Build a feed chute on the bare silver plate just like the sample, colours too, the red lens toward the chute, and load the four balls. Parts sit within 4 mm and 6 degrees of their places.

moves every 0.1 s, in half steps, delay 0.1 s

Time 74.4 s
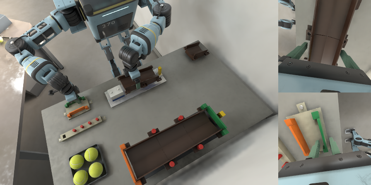C562 R395691336500600501455499589025e335627383 L483672357500600501545500411110e525617421

R499500502 L524436505
L550434514
L583452524
L606478529
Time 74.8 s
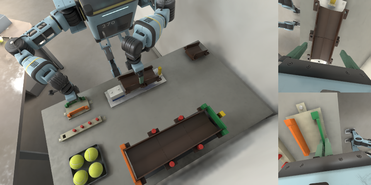C562 R395691337500600501455499589005e335627384 L491660359500600500545500411110e530612423

L616494532
R500496500 L616496532
R500482500 L616498532
R502464501e501484498 L616500532
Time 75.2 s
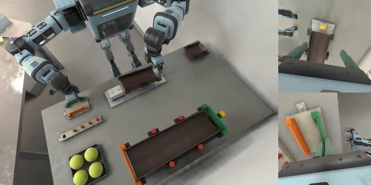C562 R395690337500600501455499589004e335626384 L519658367500600500545500411110e553611436

R504442501500504500500 L615502534500500500500
R508422502500508500500 L615500534
R519404506500516500500 L616498532
R536398511502524501500 L616500532
